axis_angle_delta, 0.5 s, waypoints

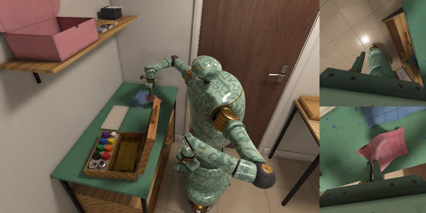R 380 -385 928, 0 1 -100, -54 -84 -1, 5. L 344 369 947, 0 0 -100, 37 -93 0, 41. Base. Camera 568 861 1750, -16 -78 -60, -98 22 -2

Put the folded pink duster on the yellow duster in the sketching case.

right position: -0.8 5.8 15.5; rotation: 0.59 -0.48 -0.64 20.2; gripper: 0.3
left position: 0.0 0.0 0.0
base: 0.0 0.0 0.0
